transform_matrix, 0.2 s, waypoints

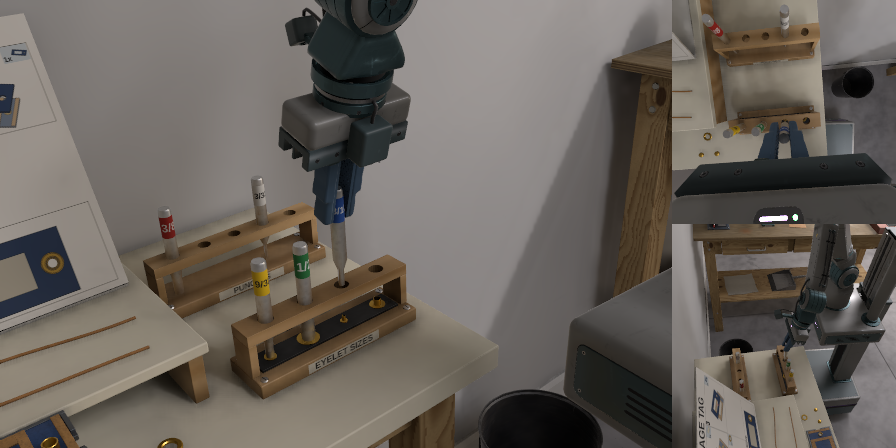R 363 334 152, 28 2 -96, 6 -100 0, 14. Camera -175 662 448, 76 -47 -45, -55 -83 -6
matrix: 0.959 0.063 0.277 0.363 0.061 -0.998 0.015 0.334 0.277 0.002 -0.961 0.152; gripper: 0.014

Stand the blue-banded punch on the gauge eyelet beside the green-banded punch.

matrix: 0.959 0.064 0.277 0.363 0.062 -0.998 0.015 0.334 0.277 0.002 -0.961 0.133; gripper: 0.000
